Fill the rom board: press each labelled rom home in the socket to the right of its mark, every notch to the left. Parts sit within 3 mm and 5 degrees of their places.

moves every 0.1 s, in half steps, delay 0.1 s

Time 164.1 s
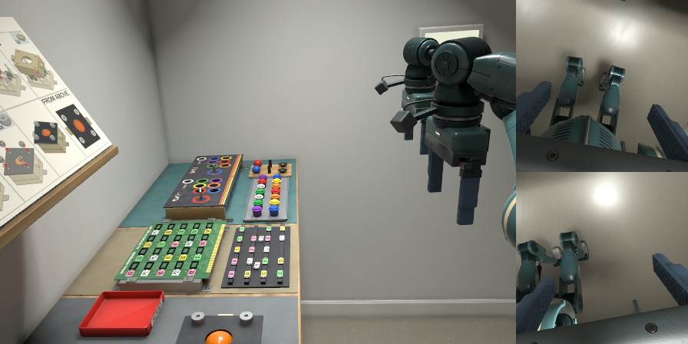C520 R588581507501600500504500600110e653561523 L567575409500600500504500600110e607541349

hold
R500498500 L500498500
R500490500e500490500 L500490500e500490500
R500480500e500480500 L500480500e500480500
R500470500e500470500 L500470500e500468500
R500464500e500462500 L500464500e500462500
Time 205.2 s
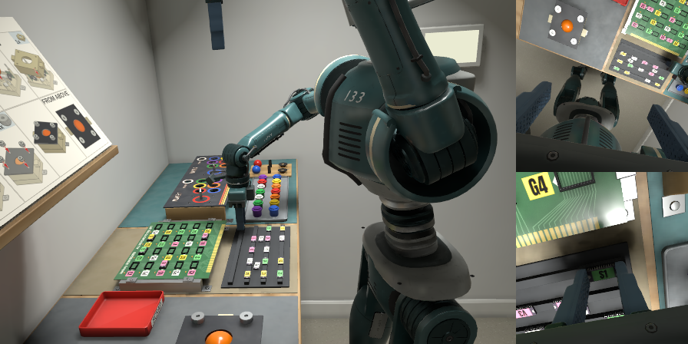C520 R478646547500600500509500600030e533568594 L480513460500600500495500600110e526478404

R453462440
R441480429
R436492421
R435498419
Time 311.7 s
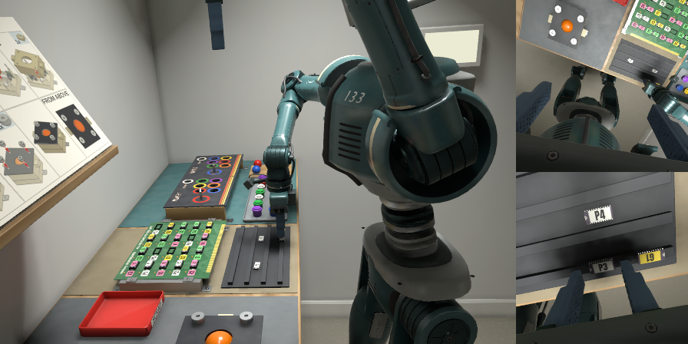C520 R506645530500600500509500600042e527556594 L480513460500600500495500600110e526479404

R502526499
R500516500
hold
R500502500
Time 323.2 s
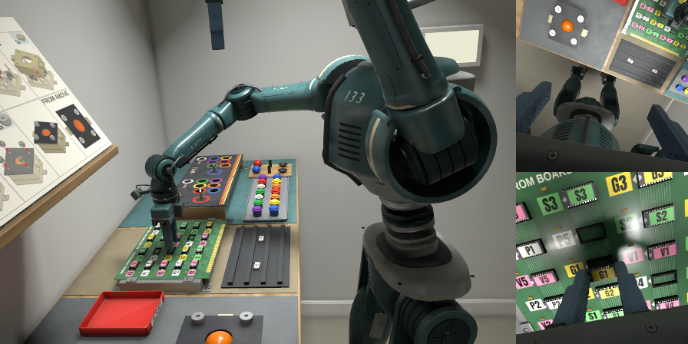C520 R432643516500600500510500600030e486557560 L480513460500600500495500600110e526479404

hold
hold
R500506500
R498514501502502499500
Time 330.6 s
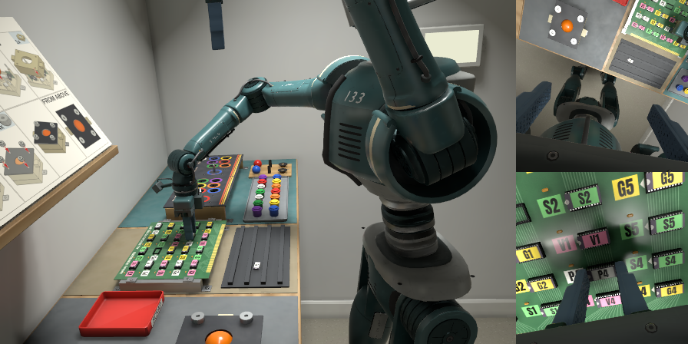C520 R443645533500600500508500600030e496555574 L480513460500600500495500600110e526479404

R501530502
R501524502
R502510500
R502496500
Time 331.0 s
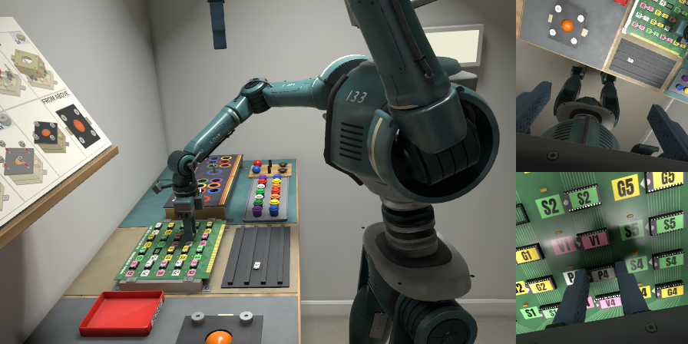C520 R443646533500600501508499600031e496556574 L481513460500600500495500600110e526479404

R502494500
hold
hold
R500494500498500500512
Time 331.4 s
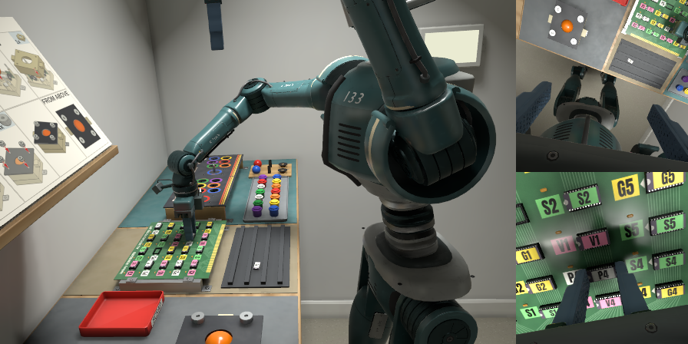C520 R443646533500600500508500600030e496556574 L480513460500600500495500600110e526479404

hold
hold
hold
R500494500
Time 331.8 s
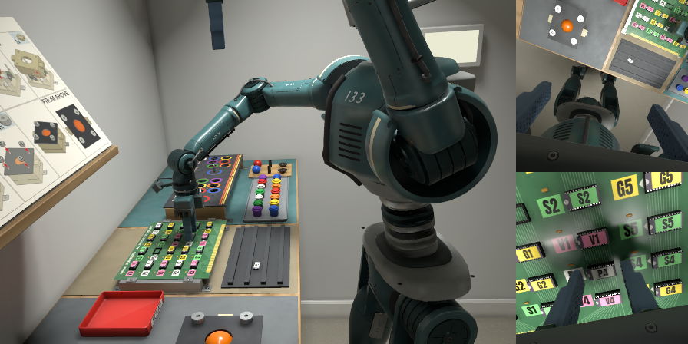C520 R443645533500600500508500600042e496556575 L480513460500600500495500600110e526479404

R500482500
R515476489
R542482469
R567490450
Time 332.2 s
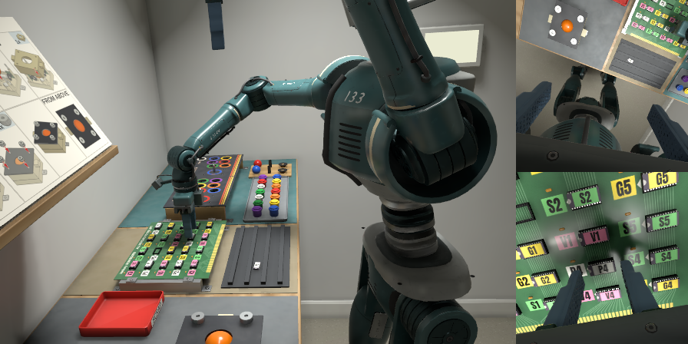C520 R444642532500600500508500600042e497554575 L480513460500600500495500600110e526479404

R580496441
R583498437e500496500
R584500438500500498500e493494494
R583500437
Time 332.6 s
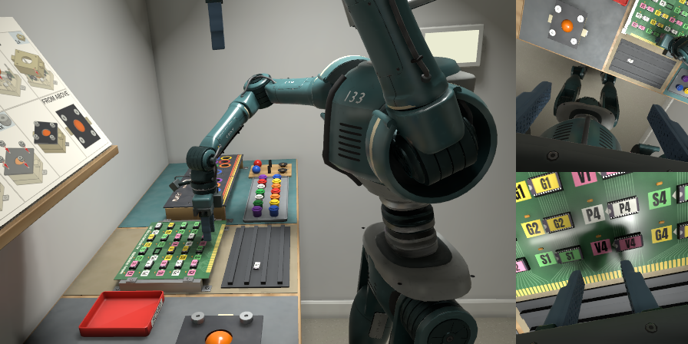C520 R459640521499600500508500600042e499553577 L480513460500600500495500600110e526479404

R583500437
R584504438
R584508438
R572516445
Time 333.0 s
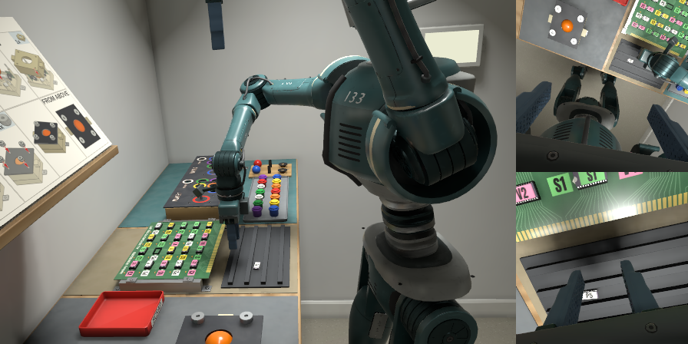C520 R477640508500600500508500600042e496554574 L480513460500600500495500600110e526479404

R552524461
R532522477
R512512491
hold
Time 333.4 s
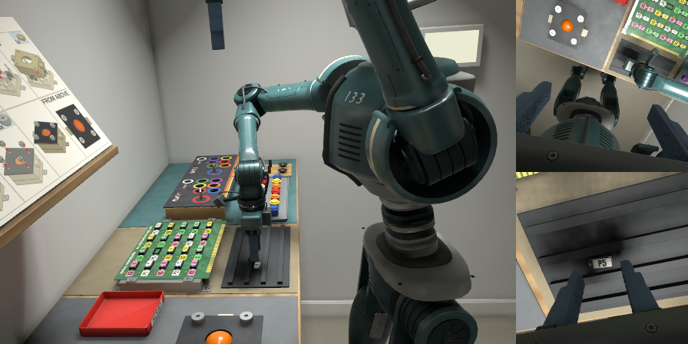C520 R489644499500600500508500600042e492559569 L480513460500600500495500600110e526479404

hold
hold
R500522502
R500542502
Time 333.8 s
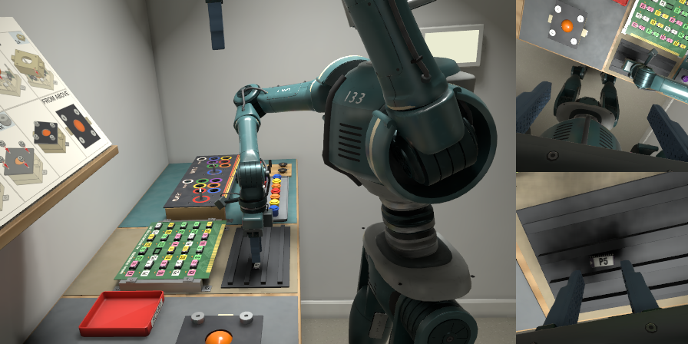C520 R489645499500600500508500600042e491559568 L480513460500600500495500600110e526479404

R500540502
R500520500
R500506500
hold
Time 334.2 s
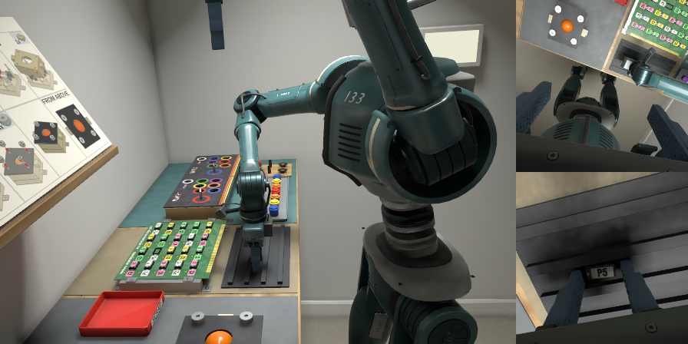C520 R489652499500600500508500600042e491563567 L480513460500600500495500600110e526479404

R500500500
R500500500500500500472
hold
hold
hold
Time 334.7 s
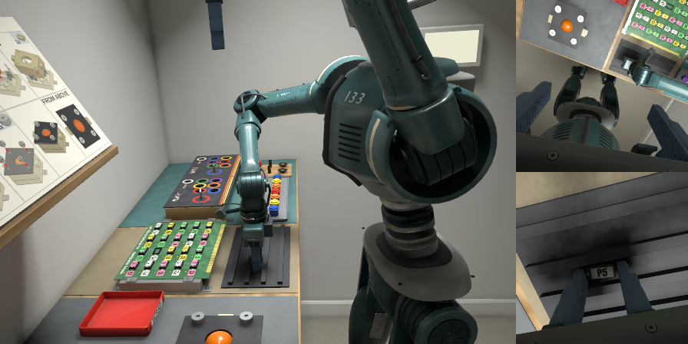C520 R489652499500600500508500600032e491563567 L480513460500600500495500600110e526479404

R500496500
R500472498
R494446501
R470442507
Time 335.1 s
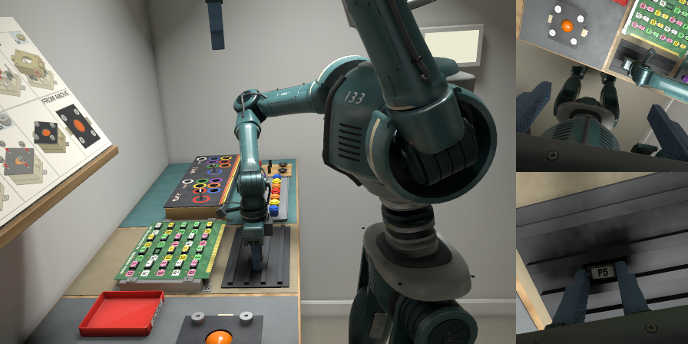C520 R489650499500600499508501600031e491562568 L480513460500600500495500600110e526479404

R443454515e504462511
R418472524e503470507
R403486527e497478497
R397496527
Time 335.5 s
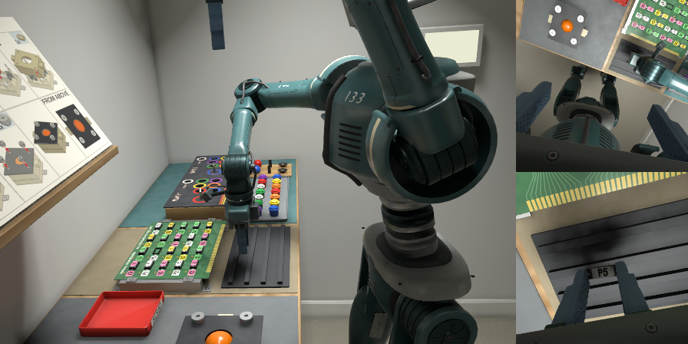C520 R479640502500600500508500600031e492555570 L480513460500600500495500600110e526479404

R395500527
R397498529
R397500529
R397500527
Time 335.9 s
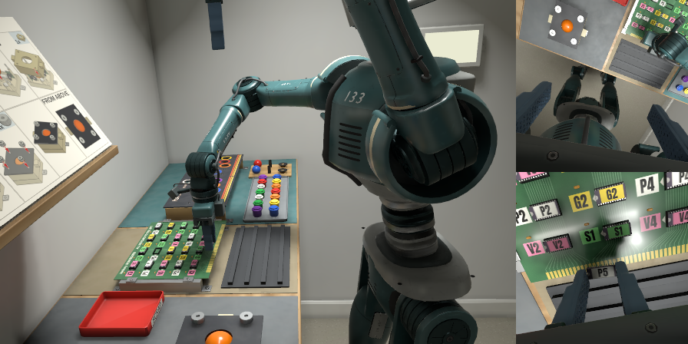C520 R457639508501600500508500600031e490554568 L480513460500600500495500600110e526479404

R399500528
R399502528
R401508528
R419514522
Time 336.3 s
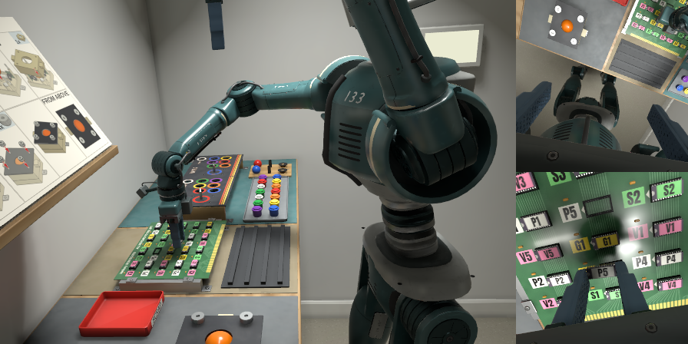C520 R436640513501600500508500600031e486556561 L480513460500600500495500600110e526479404

R443518517500502502500
R469512509
hold
R500500500
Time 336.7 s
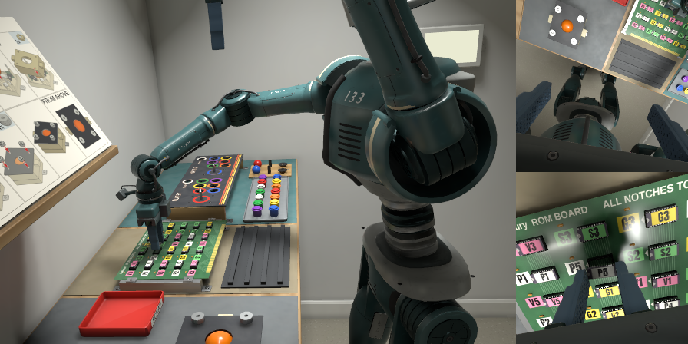C520 R423642517501600499509500600031e482560554 L480513460500600500495500600110e526479404

hold
R500500500502498500500
R498504500502488500500
R498508500502480500500
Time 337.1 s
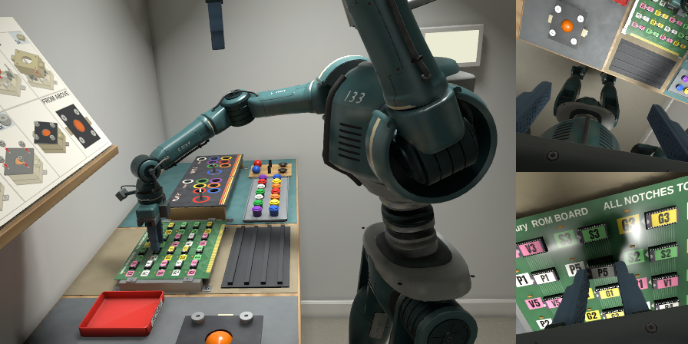C520 R423642517500600500508500600031e482560554 L480513460500600500495500600110e526479404

R498510501502486500500
R500510502
R500512500
R500514500
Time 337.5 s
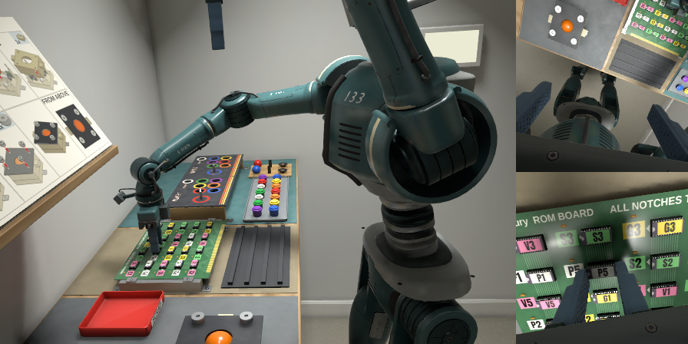C520 R422644517500600501499499600031e482561553 L480513460500600500495500600110e526479404

R500520500
R500526502
R500528502
R498502501500500500500
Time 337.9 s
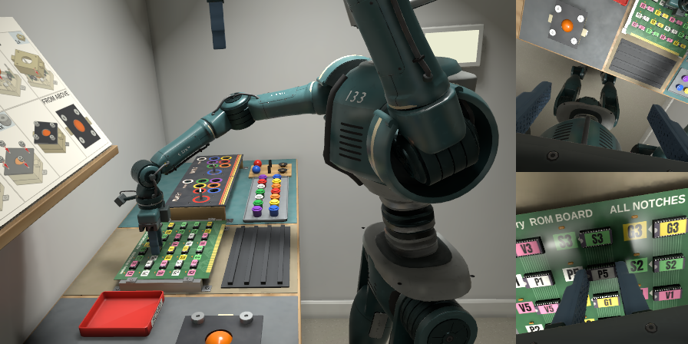C520 R422646517499600501501499600031e482562552 L481512460500600500495500600110e526479404

R498502500
hold
hold
hold
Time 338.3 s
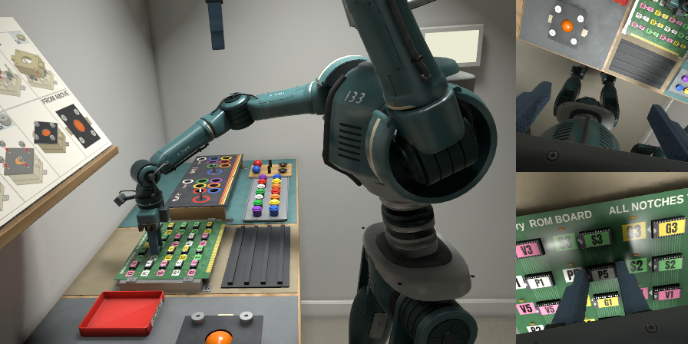C520 R422646517499600501501499600032e482562552 L480513460500600500495500600110e526479404

R498496500500500500500
R498492500500502500500
R498494500
R500502500498502500500
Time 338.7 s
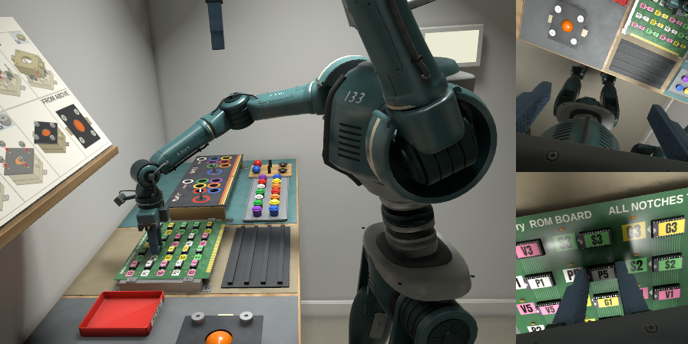C520 R422645517499600501502499600031e482561552 L480513460500600500495500600110e526479404

R500510500
R500512500500500500512
hold
hold
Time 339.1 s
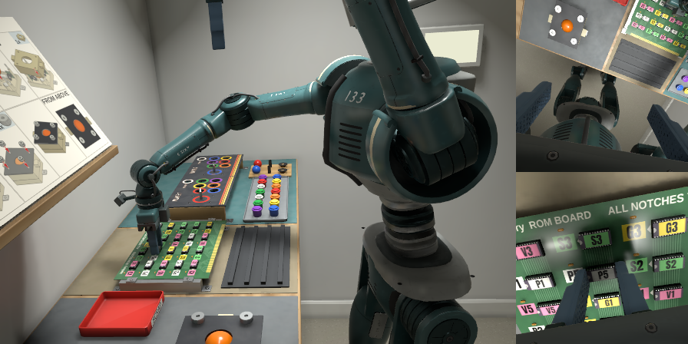C520 R422646517500600500503500600035e482562552 L480513460500600500495500600110e526479404

hold
R500496500
R500482500500506500500
R500470500498510500500
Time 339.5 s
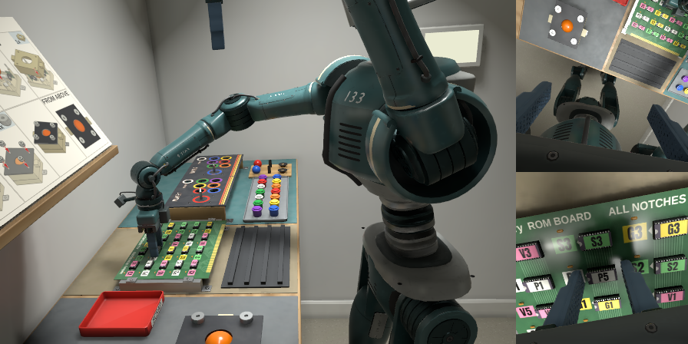C520 R422646517499600501503499600043e482562552 L480513460500600500495500600110e526479404

R500474500
hold
hold
hold
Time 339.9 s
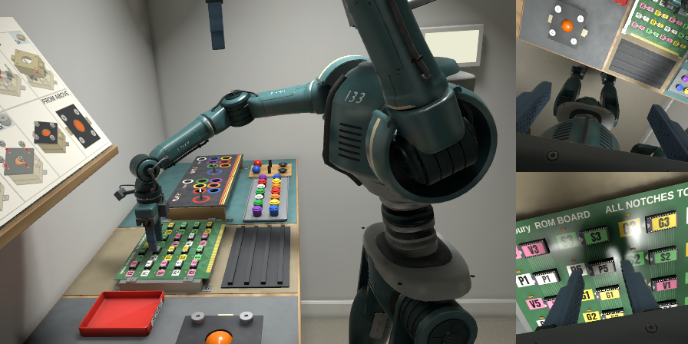C520 R422642517500600500507500600043e482560553 L480513460500600500495500600110e526479404

R500500500500502500470
hold
hold
hold
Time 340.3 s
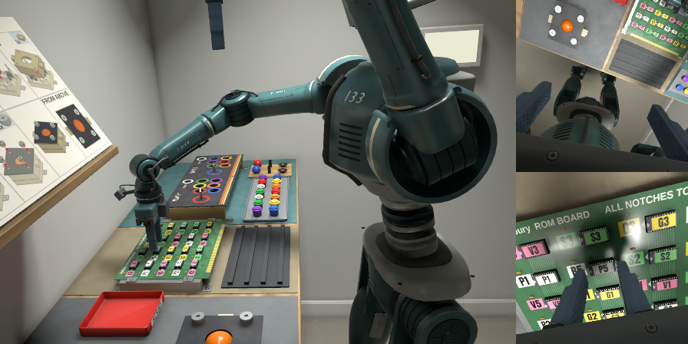C520 R422642517500600500508500600029e482560553 L480513460500600500495500600110e526479404

hold
hold
R500506500
R500516500502502500500
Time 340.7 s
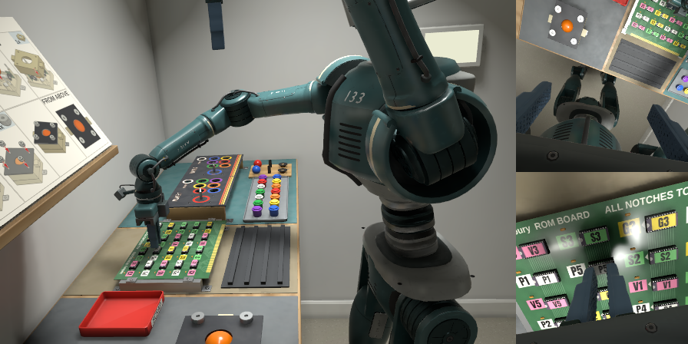C520 R422642517500600500508500600013e482560553 L480513460500600500495500600110e526479404

R500528500
R500536500
R500532500
R500532500500500498500
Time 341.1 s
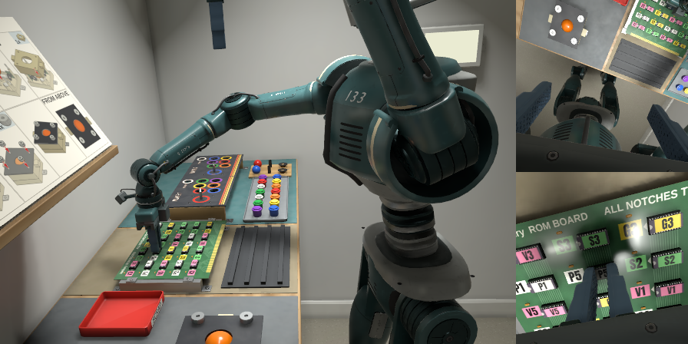C520 R422645517499600501509499600013e482562552 L481512460500600500495500600110e526479404

R500524500
R502512500
R502504500
hold
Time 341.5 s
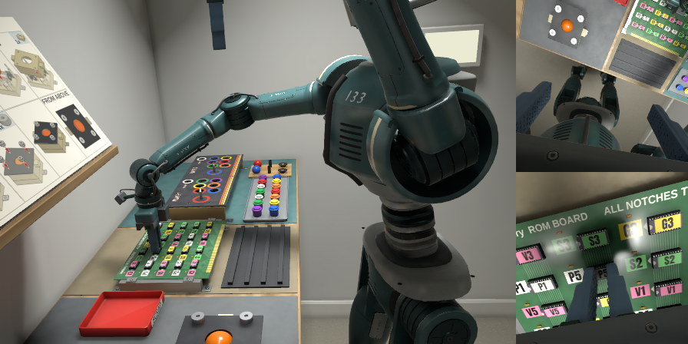C520 R422645517500600501509499600013e482562552 L480513460500600500495500600110e526479404

hold
hold
hold
R500490500500500500530
R502472500500500500540
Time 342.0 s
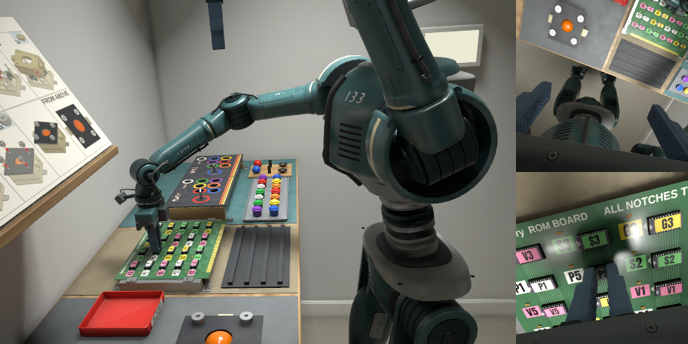C520 R422645517500600501509499600013e482562552 L480513460500600500495500600110e526479404

R514446503500500500540
R533430508500500500540
R556428515500500500539
R577442520
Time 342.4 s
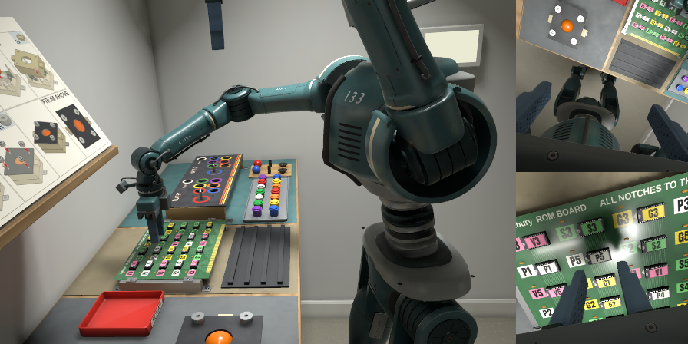C520 R425635518500600501509499600039e484556558 L480513460500600500495500600110e526479404

R593460524
R601476526e557476573
R602490528e563482564
R604498529
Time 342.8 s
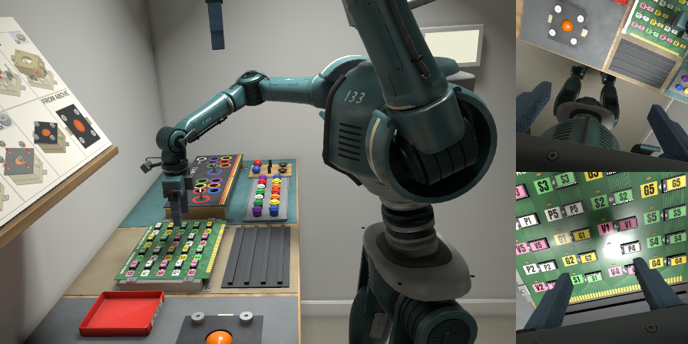C520 R443626522499600501509499600069e495549573 L480513460500600500495500600110e526479404

R607502527
R603502526
R585502522
R562502517
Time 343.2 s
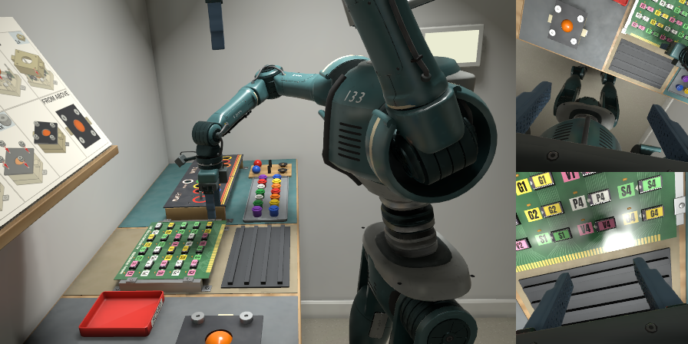C520 R464625528499600501509499600069e509548585 L480513460500600500495500600110e526478404

R533502510
R512500503
hold
hold
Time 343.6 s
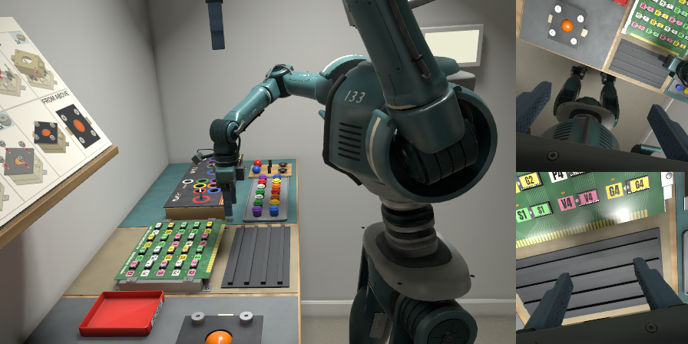C520 R473625531500600501509499600069e515549589 L480513460500600500495500600110e526478404

hold
hold
hold
hold
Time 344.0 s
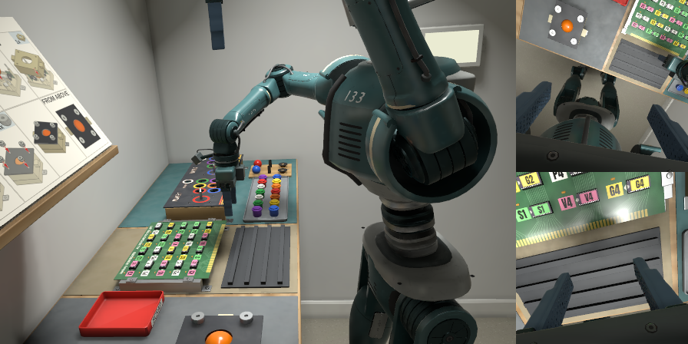C520 R473625531500600501509499600069e515549589 L480513460500600500495500600110e526478404

hold
hold
hold
hold
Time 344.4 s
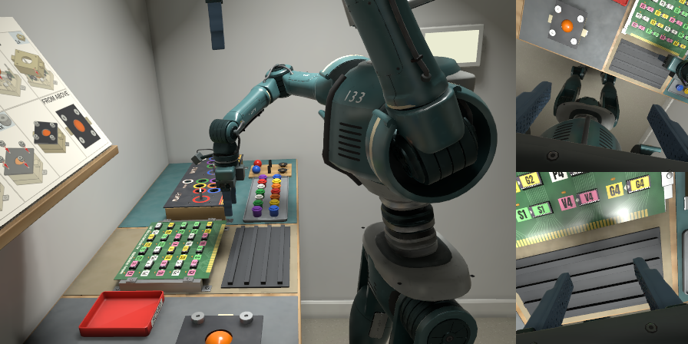C520 R473625531500600501509499600069e515549589 L480513460500600500495500600110e526478404

done
